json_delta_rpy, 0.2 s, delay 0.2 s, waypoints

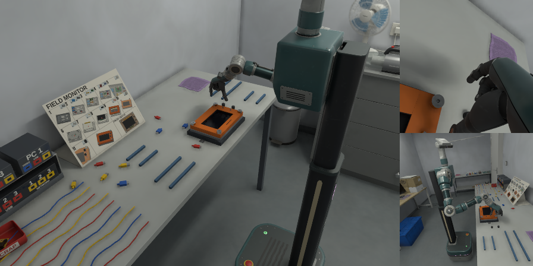R 520 -289 896, -1 -1 -100, 97 -23 -1, 62, tips 15 -8 124, 15 94 125, 6 44 74, -10 41 66, -22 39 59. Base. Camera -196 1072 1715, 43 -70 -57, -86 -51 -2

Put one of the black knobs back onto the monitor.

{"arm": {"position": {"x": 1.7, "y": -58.6, "z": -19.8}, "rotation": {"roll": 0.4, "pitch": -0.5, "yaw": 38.6}, "grip": 0.42, "thumb": {"thumb_x": -0.4, "thumb_y": 13.0, "thumb_z": 0.6}, "index": {"index_x": -0.5, "index_y": -20.0, "index_z": 0.0}, "middle": {"middle_x": 0.0, "middle_y": 0.1, "middle_z": 0.0}, "ring": {"ring_x": -0.1, "ring_y": 0.3, "ring_z": -1.1}, "little": {"little_x": 0.1, "little_y": 0.0, "little_z": -0.4}}}
